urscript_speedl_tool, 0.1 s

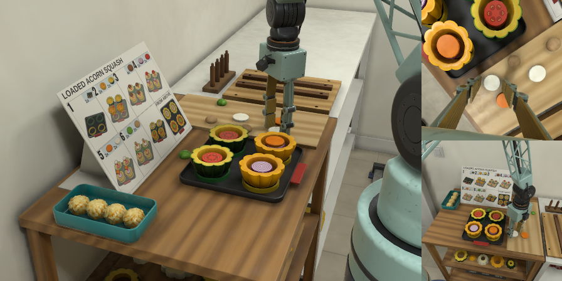R 196 672 1339, 0 100 0, -46 0 89, 65. Base. Camera 713, 0 48 88, 100 0 0

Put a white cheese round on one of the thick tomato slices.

speedl(in_tool([0.000, 0.000, 0.000, 0.00, 0.00, 0.00]), a=5)
rq_move(188)
set_base([0.000, 0.000, 0.00])
